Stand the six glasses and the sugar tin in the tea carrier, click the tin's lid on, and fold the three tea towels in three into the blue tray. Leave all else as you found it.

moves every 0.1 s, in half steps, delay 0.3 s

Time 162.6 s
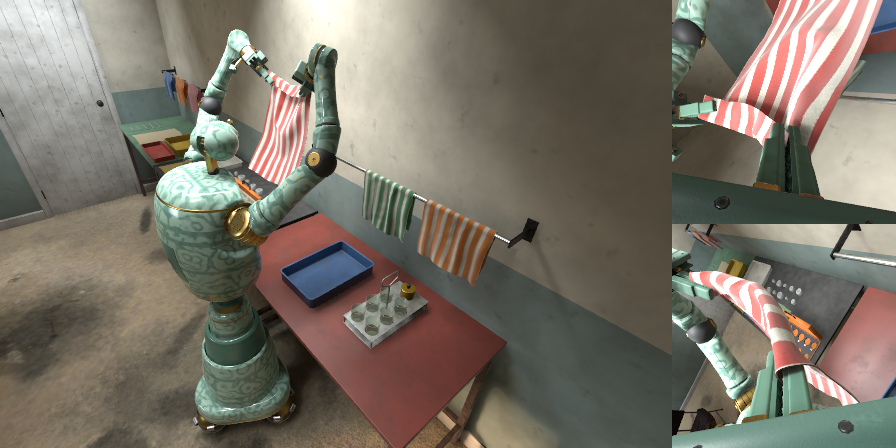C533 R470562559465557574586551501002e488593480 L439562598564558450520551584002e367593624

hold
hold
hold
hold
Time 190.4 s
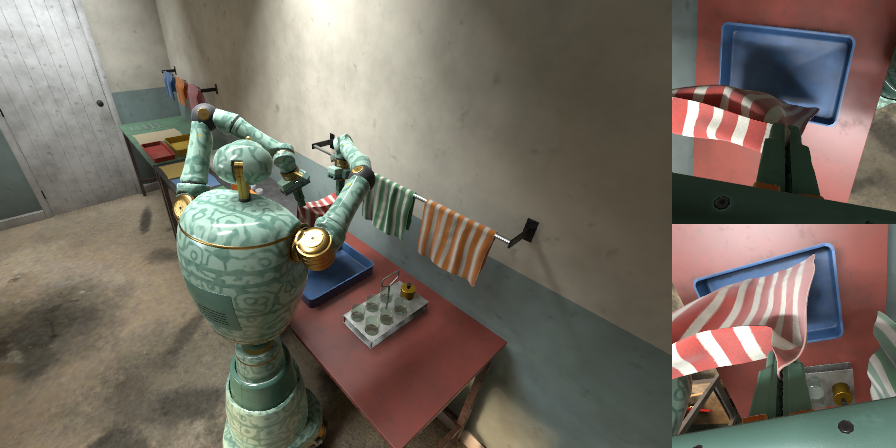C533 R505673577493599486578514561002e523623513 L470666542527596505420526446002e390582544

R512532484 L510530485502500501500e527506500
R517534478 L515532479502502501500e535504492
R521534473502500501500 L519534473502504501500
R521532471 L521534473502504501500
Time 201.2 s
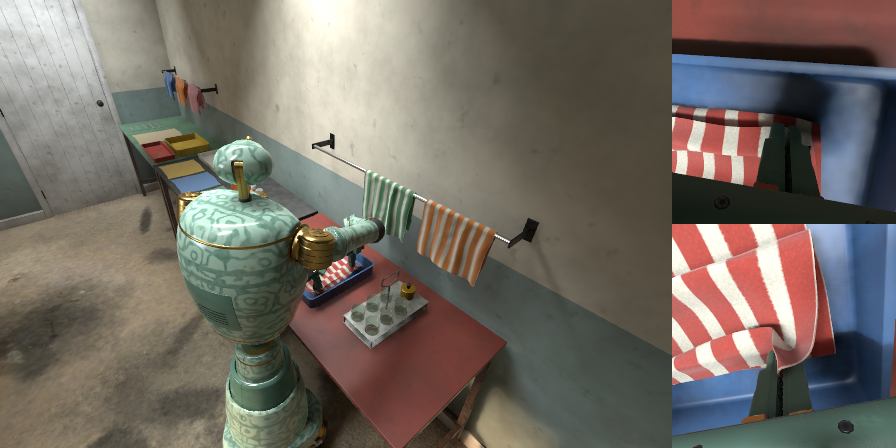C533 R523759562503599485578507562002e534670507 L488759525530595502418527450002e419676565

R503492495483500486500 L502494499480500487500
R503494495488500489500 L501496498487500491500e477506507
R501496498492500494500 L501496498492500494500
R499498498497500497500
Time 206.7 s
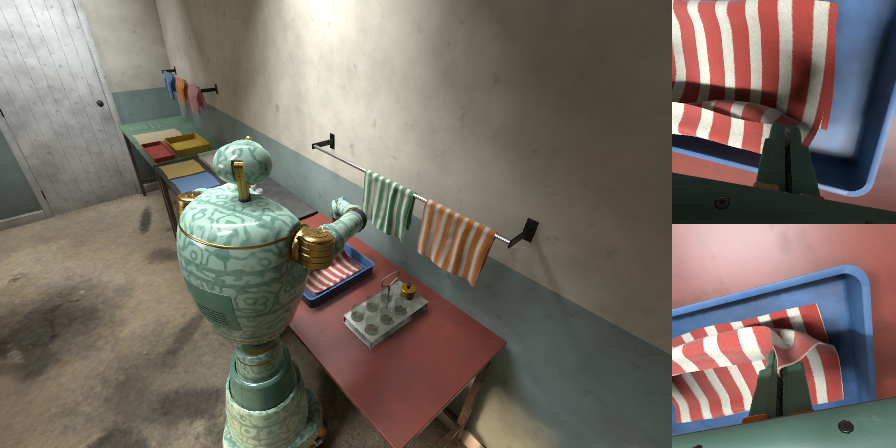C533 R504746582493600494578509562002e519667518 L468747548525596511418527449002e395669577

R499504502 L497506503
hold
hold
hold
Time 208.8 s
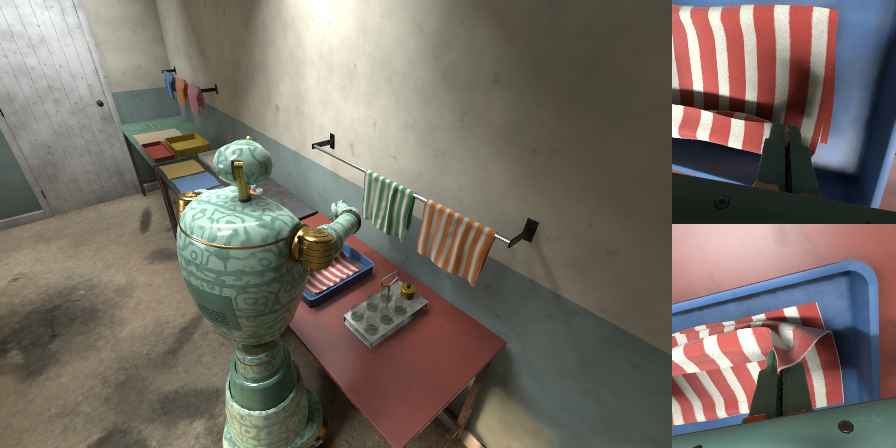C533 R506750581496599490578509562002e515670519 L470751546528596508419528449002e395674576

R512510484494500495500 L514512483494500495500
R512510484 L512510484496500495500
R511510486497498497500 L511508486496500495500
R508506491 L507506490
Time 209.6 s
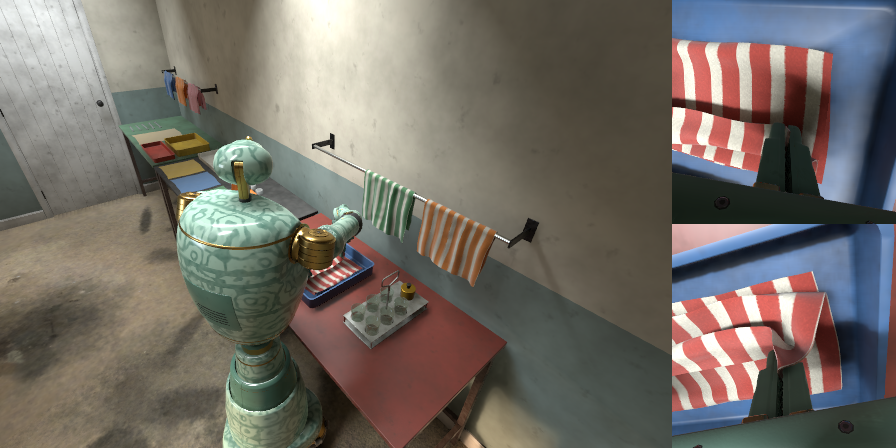C533 R511755575501599484578510562002e516672518 L476755539534594502421530447002e397680573

hold
hold
R500498500500500500540 L500498500499500498540
R499498498500500500540 L500498500499500498540
R499500498500500500537 L500500500500500500537
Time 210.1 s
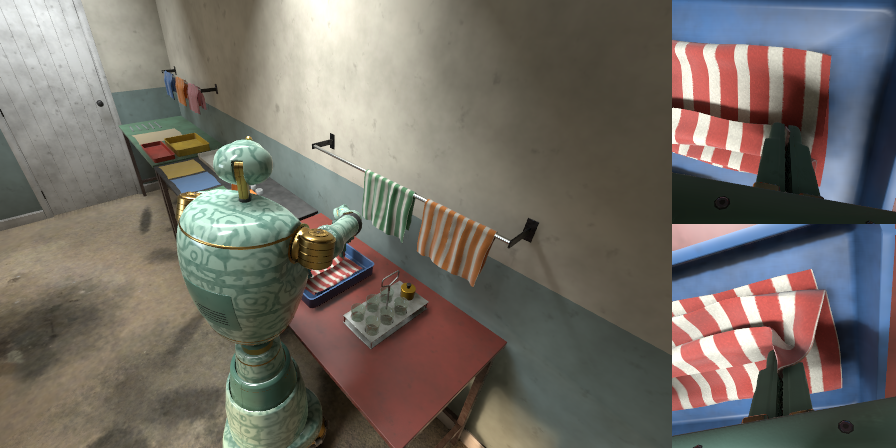C533 R511755575501599483578510561002e515672518 L476755539534594502421530447002e397680573

hold
hold
R500498500
hold
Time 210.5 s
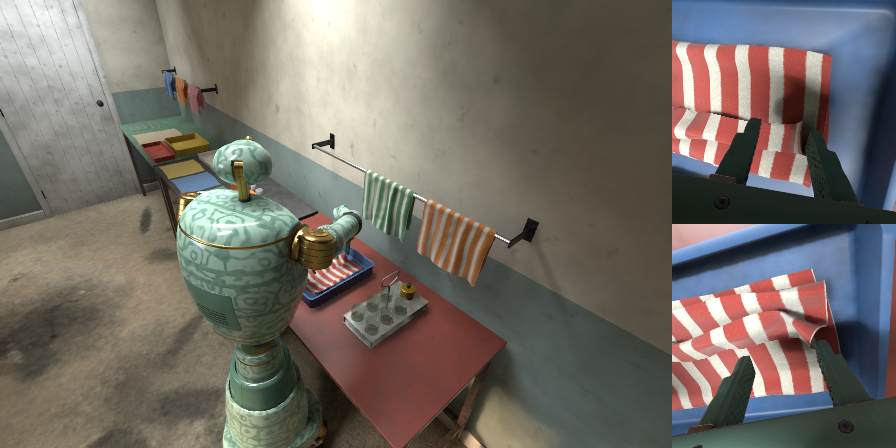C533 R511755575501599483578510561056e515672518 L476755539535594502421530447042e397680573

hold
hold
hold
R499500498 L499500498
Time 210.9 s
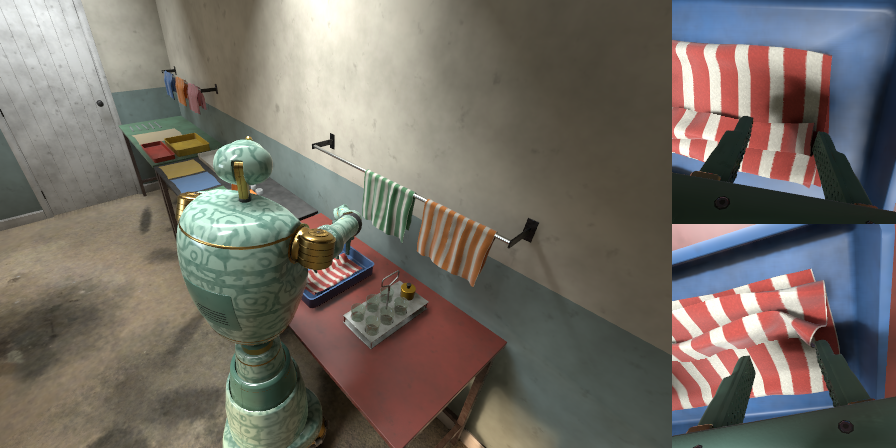C533 R511755575501598483578510561056e515672518 L476755539535594502421530447056e397680573

R501502498502500501500 L499500498502500501500
R503506497503500503500 L499502498505500503500
R506508498506500505500 L501504496507500502500
R504512499506500507500 L501508496507500502500
R505514496508500506500 L501508496507500504500
R505512496507500504500 L501506496507500504500
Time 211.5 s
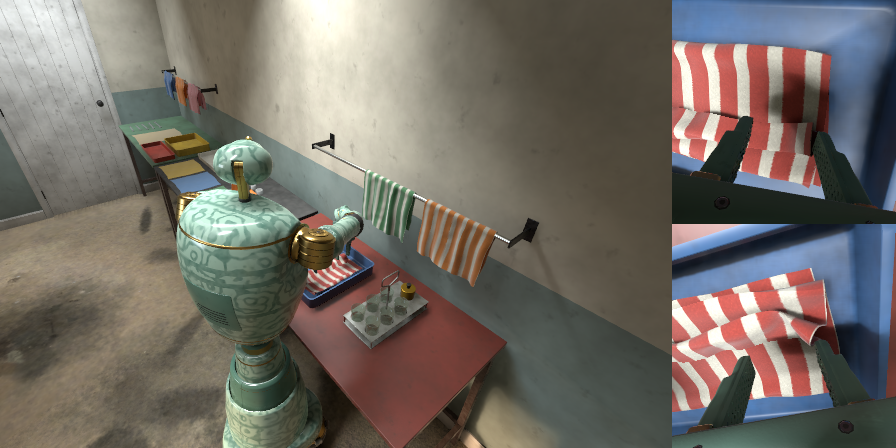C533 R512756575499599484578510561056e517672517 L476756539534594504421530447056e398680572

R505510496506500505500 L501506496506500505500
R503508497504500505500 L499504498505500503500
R502506499 L499502498
hold
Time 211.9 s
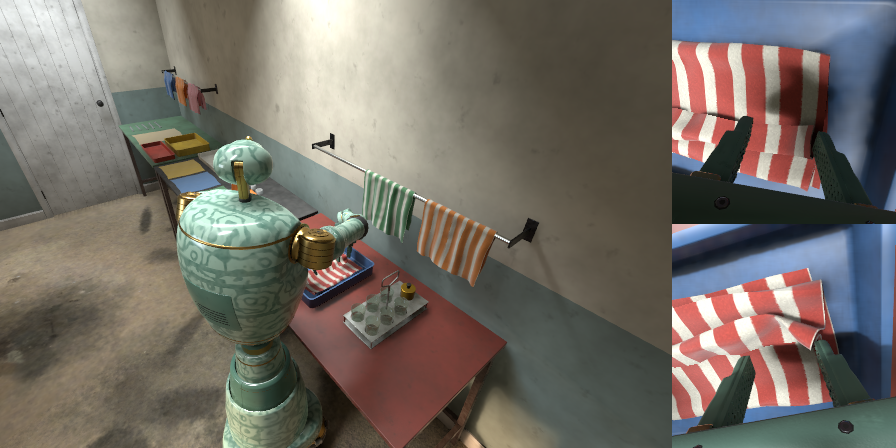C533 R513758574496599489578510562056e521673515 L476758538531595509420531449056e402681571

hold
R499498498
hold
hold
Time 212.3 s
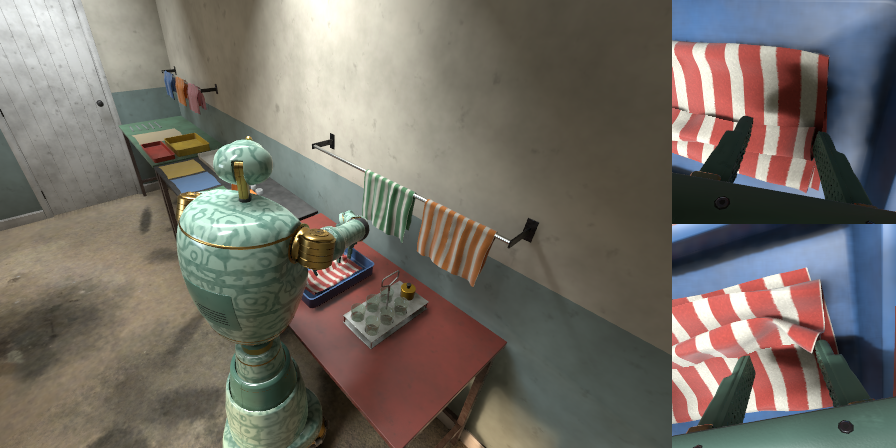C533 R513760574494599490578511562056e522674514 L476758538530595510420531449056e403681570

R500500500502500499491 L498500501500500500491
R501500502502500499481 L498500499500500500481
R502500501500500500500 L497502497
R501500502500500500490 L497504497500500500490
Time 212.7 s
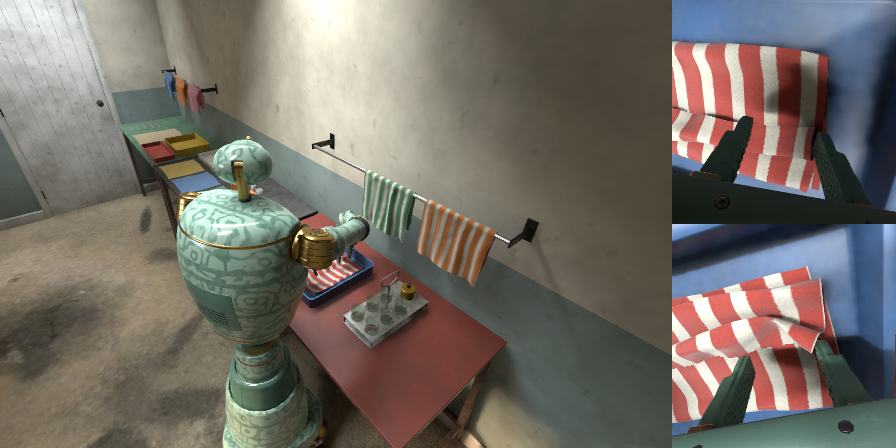C533 R513760574494599491578511562054e522674514 L476758538530595510420531449056e403681570

R501500504 L495504497
R503502503500500500491 L495504497500500500491e502496501
R503502503 L493506498
R503502503500500500491 L495506497501500502491
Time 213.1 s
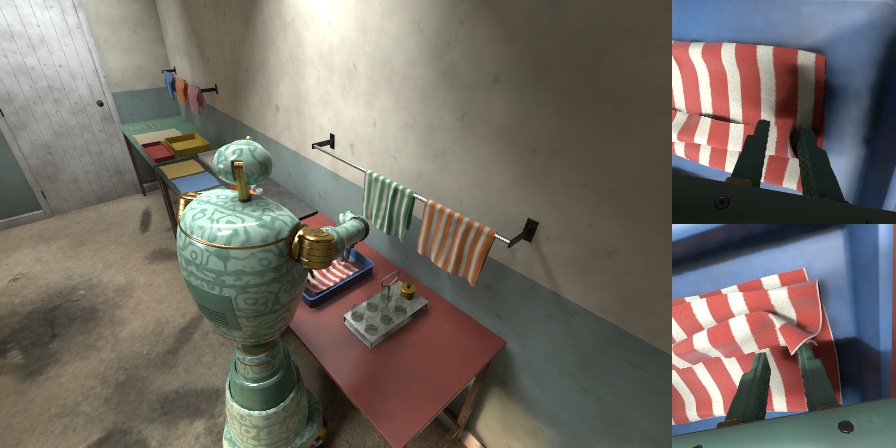C533 R514760575494599491578510562027e522674514 L475759537530595510420531449027e403681570

R501502504 L494506495
R501502504500500500492 L494504495500500500495
R503502503 L493504496
R503502503 L493506496
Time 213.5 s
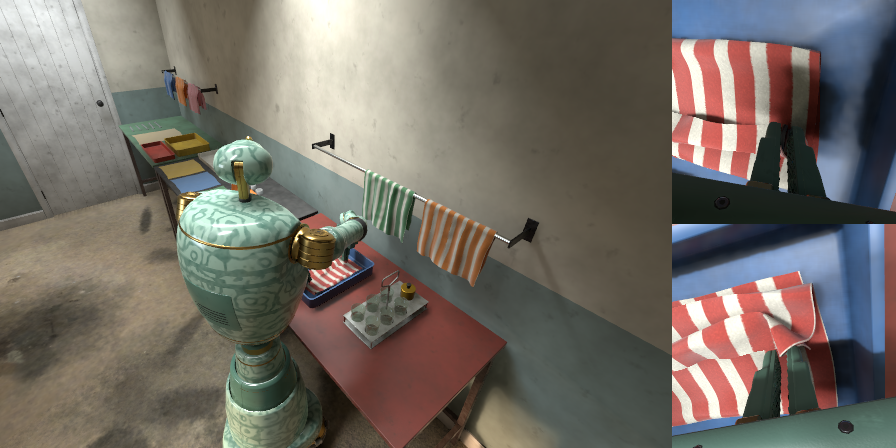C533 R514760576494599491578510562008e520675514 L474760537530595510419531449008e403681570

R503502503 L494506495
R503500503 L497504497
R501500504 L498502499
R501500502 L498502499
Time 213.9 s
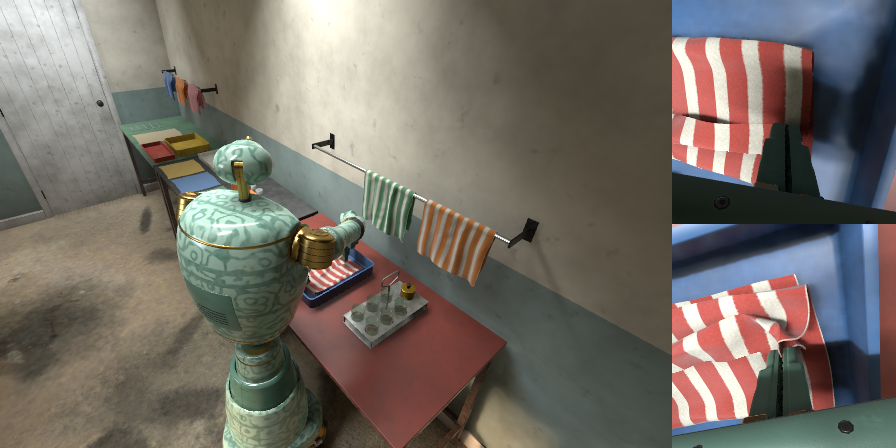C533 R515761576494599491578511562002e518676515 L473761536530595510420531449002e402682570

hold
hold
hold
hold
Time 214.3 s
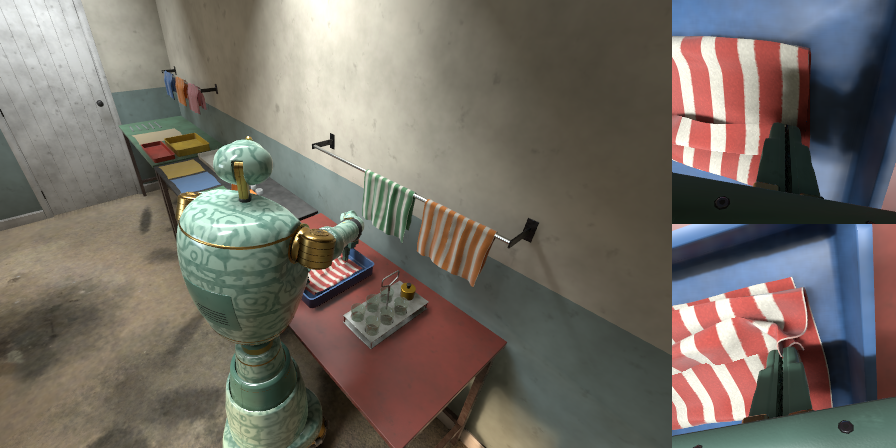C533 R515761577494599491578510562002e516677516 L473762536530595510420531449002e402683570

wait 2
R501498498 L499498498
R503496497502500499500 L501496496
R505494494501500498500 L504494493501500498500
R508492491501500498500 L507492490
R509492489501500498500 L509492487501500498500
R511492486501500496500 L511490486503500495500
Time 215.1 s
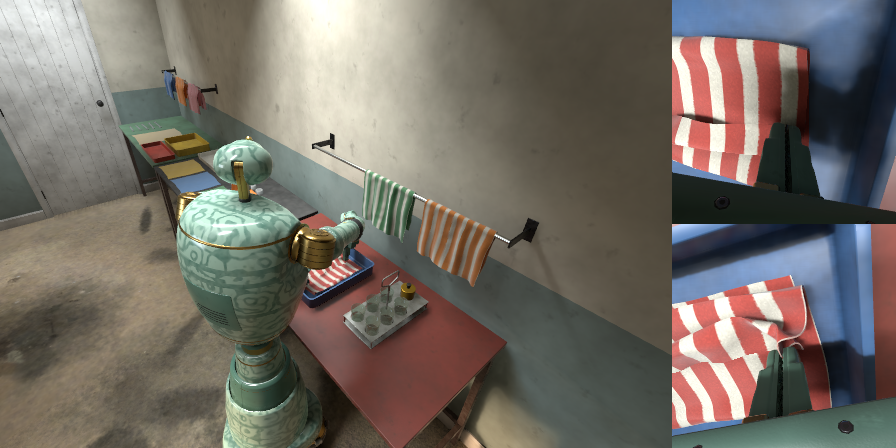C533 R515761577494599491578510562002e517676515 L473762536530595510420531449002e402683570

R511492486501498496500 L512492484e516492497
R513494486500498494500 L512494484501500496500e522484498
R514496483498500494500 L512494484501500496500e523482500
R513496486496500495500 L512494484498500494500e522486498
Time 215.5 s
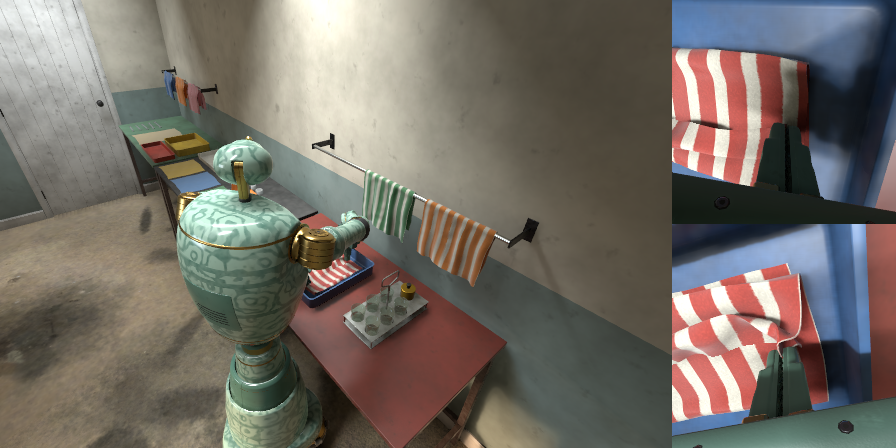C533 R517760575497600492578507562002e523674513 L475760533532594512420533450002e404683569

R511496488496500495500 L508496485e518488499
R509498489496500495500 L509496487499500496500e516488497
R508498491499500496500 L505498490e512492499
R503498495499500498500 L505498494e508496498
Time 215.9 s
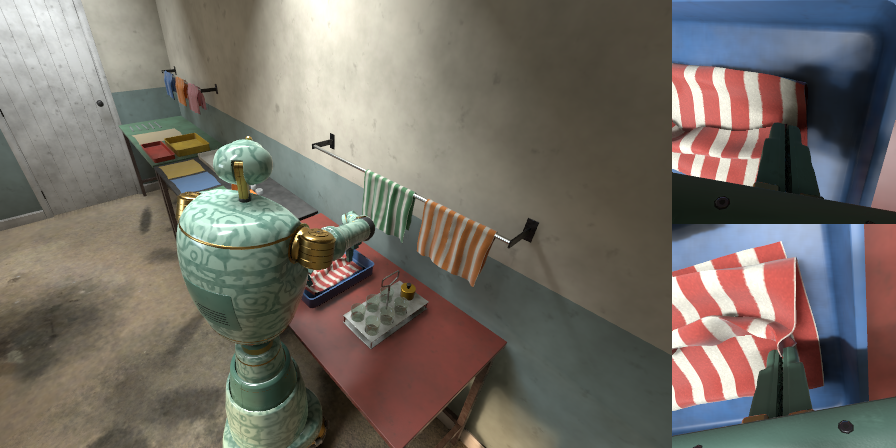C533 R520759572501600491578505563002e527672512 L477759530535593512421536450002e409680569

R501498498499500498500 Le504498499
hold
hold
hold
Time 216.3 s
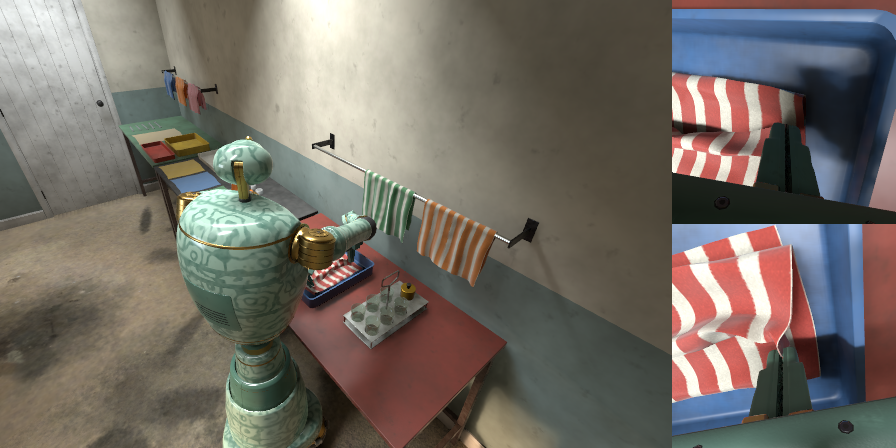C533 R522758570503599490578504563002e528671511 L478759528537592511422537449002e411678568

hold
R500498500 L499498498
R502496499501500498500 L501496496499500498500
R508492498501500496500 L502492491498502499500
R512488497500500494500e509498495 L501490489498502499500
R513488496500500494500 L502490487497502497500
R515490495500500494500 L505492482495504497500
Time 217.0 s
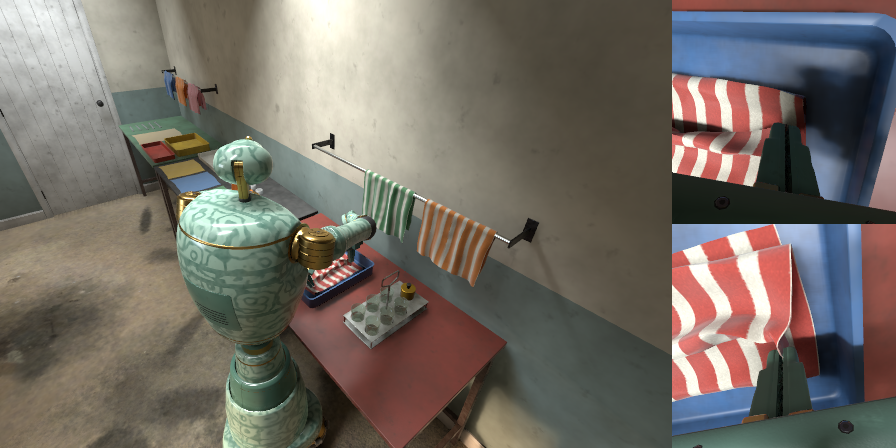C533 R522758570505599490578503563002e528671511 L479758528537592511422537449002e411678568

R515494494500500494500 L507496481495504497500
R514496492498500494500 L508500483495502497500
R514500492498500494500 L508502483
R512502492498498494500 L506504486498500499500
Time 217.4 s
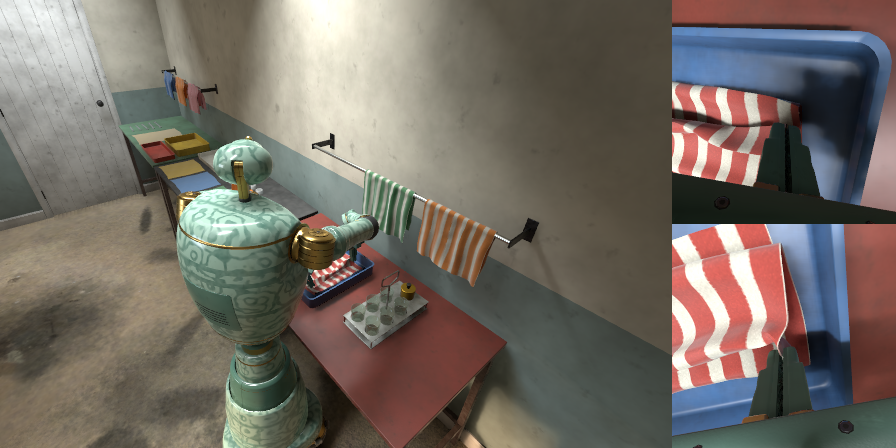C533 R525756570509599490578499563002e530670510 L479757525539592508422537450002e411678568

R508502493 L505504490498500499500
R505502494499500498500 L502502493
L501502496
hold
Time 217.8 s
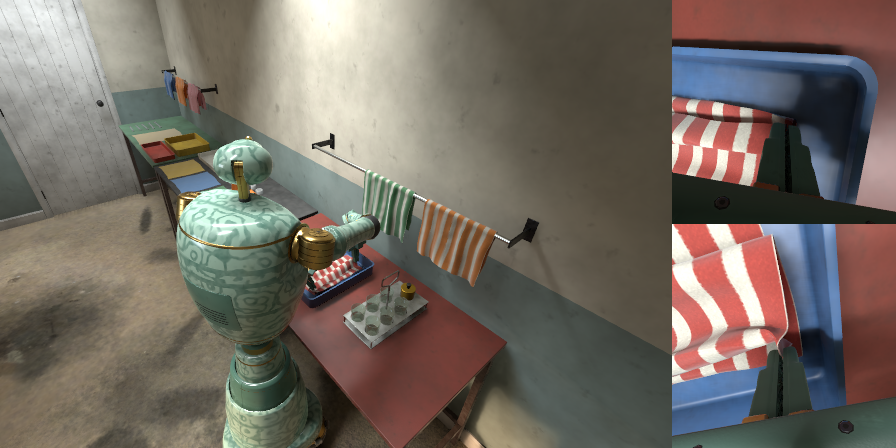C533 R528756568513599489577497563002e531669510 L481757522540591505422537450002e412680567

hold
hold
hold
R498500501
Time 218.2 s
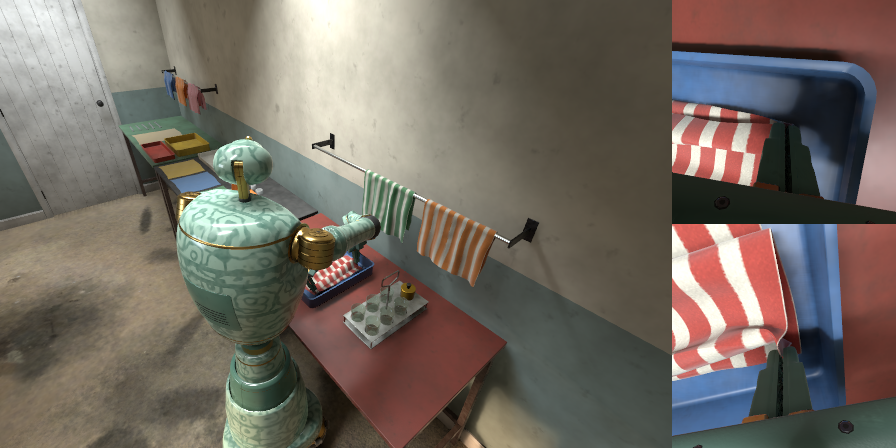C533 R529757567514598489577496563002e532669509 L482758521540591504422537450002e412681567

R499502502 L500502500
R497504503501500502500 L499504502
R495506504 L499506502501500502500
R495508504502500501500 L499508502
R493510504503500503500 L499510502502500501500
R493510504 L499508504503500503500e497512497
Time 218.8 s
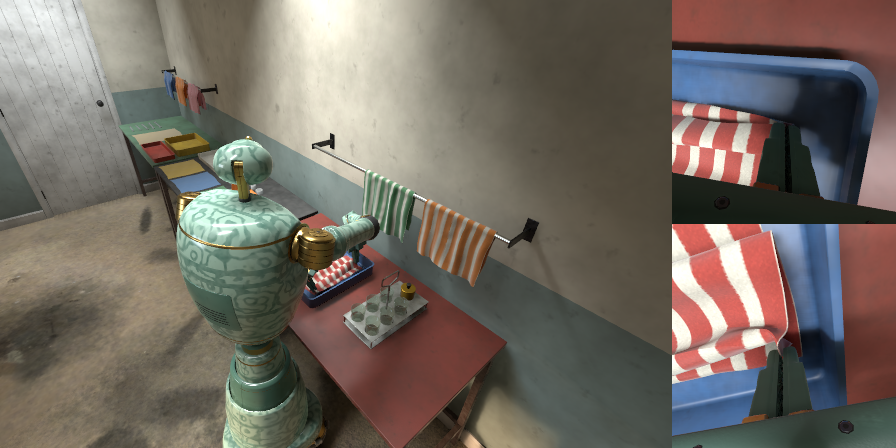C533 R528757568513599489577497563002e531670510 L481758521540591504422537450002e412681566

R495508504501500502500 L499506502e494514495
R497506503501500502500 L499506502
hold
hold
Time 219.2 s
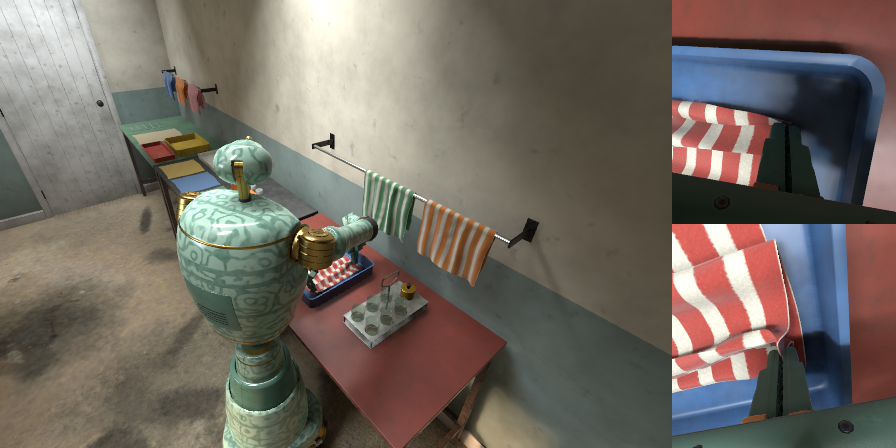C533 R527760569511599490578498563002e530672510 L481760522538592506421536450002e412682566

hold
hold
R498500501500502500518 L500500500500500500518
hold
R499500498500500500500
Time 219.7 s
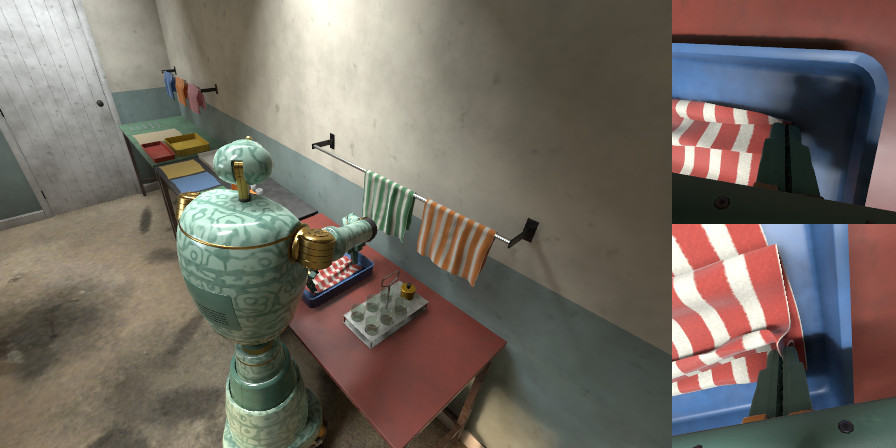C533 R527760569510599490577498563002e529672510 L481761522538592506421536450002e411683565

hold
hold
hold
hold
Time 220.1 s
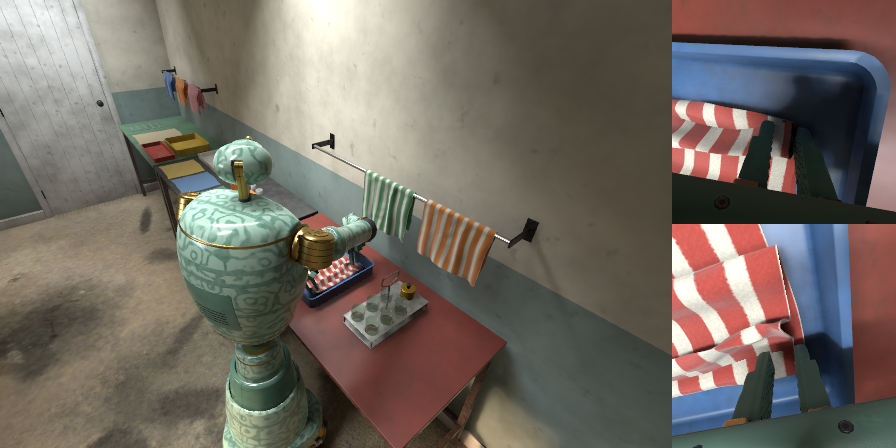C533 R526760569510599490578498563020e529673510 L481761522538592506421536450020e411683565

R498494501 L499494502501500502500
R496486499502500501503 L499486504503500503503
R491478498503500503500 L498476509503500503500
R489470497504500505500 L497468511504500505500
R487460498506500507500 L497460518504502507500
R485454498506500507506 L497454520507502508506
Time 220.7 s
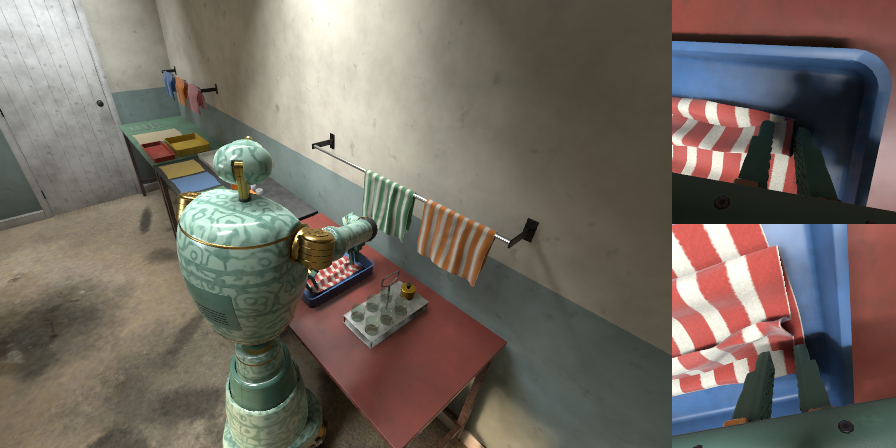C533 R526759569510599491578498563023e530672510 L481760523537593506421535450021e412682566

R483450499506500507500 L500448521507500508500e518448511
R482446497507500508506 L499446519507500510506
R482442495507500508500 L498442521510502512500
R482438497509500508505 L498436521510502512505
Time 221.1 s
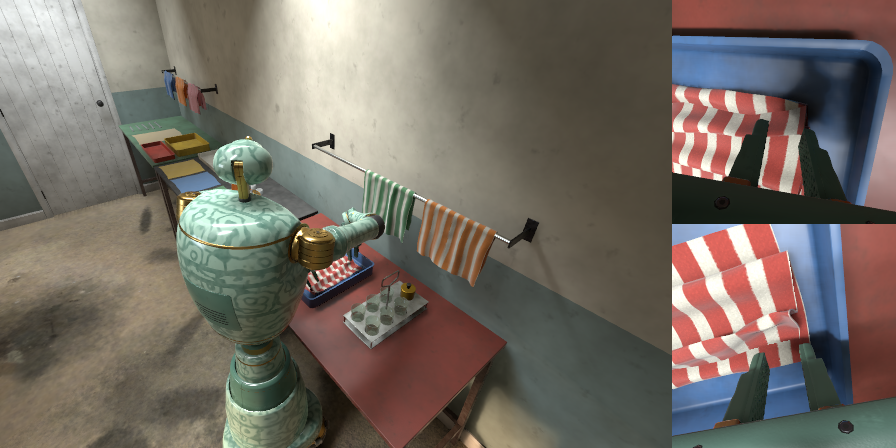C533 R523751569506600495578499563029e536666507 L481752526533594509419533452029e413675568

R480432497509500508500 L499432523512502511500
R482430495509500510500 L500432521512502513500
R482436495509500508500 L499436519512502511500
R486446496508500506500 L500446515509502510500
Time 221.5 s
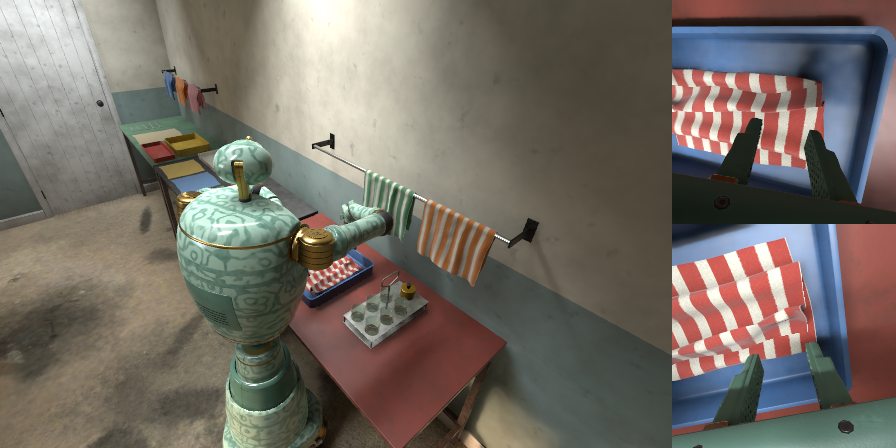C533 R520739568501600501578499563040e542660503 L480739531526595515416530455040e417663570

R489462497506500505500 L499462511506502507500
R494476500503500503500 L500476508506500505500
R496490499 L501488504
L500496500
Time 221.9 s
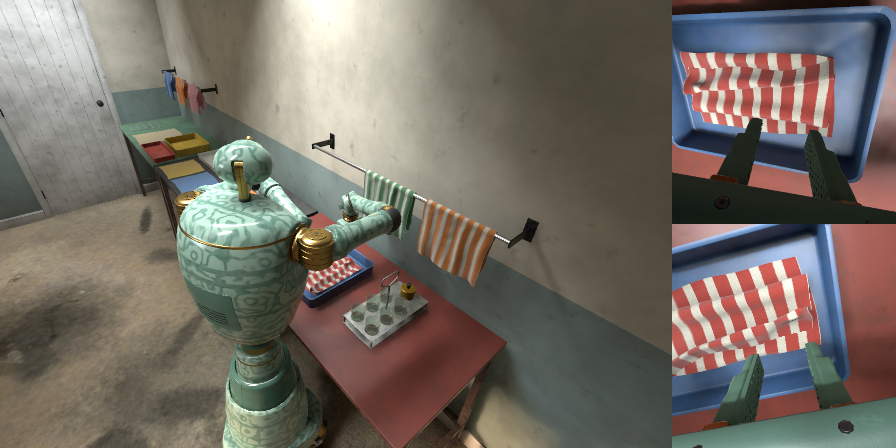C533 R516726567495600507578499563040e547653499 L480726534519596522413527459040e420651570

hold
R500498500
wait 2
R498506501500500500504 L498506501498500501504
R496514501498500501507 L499514502497500503507
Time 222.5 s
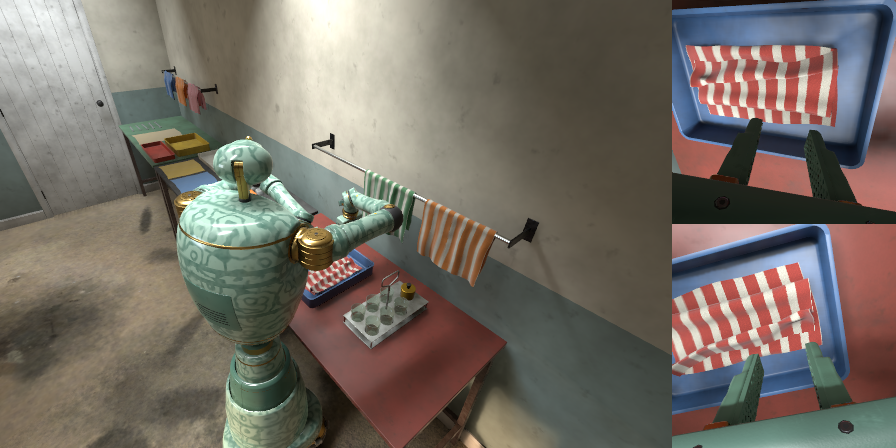C533 R515723567494599509578499563040e548652498 L480723536517596524412526460040e421648570

R494526502 L499526504495498504500
R493538504498500499503 L499538504493498504503e498522501
R492550507497500497500 L498550507491498505500
R490556507497500497504 L496558509490496507504
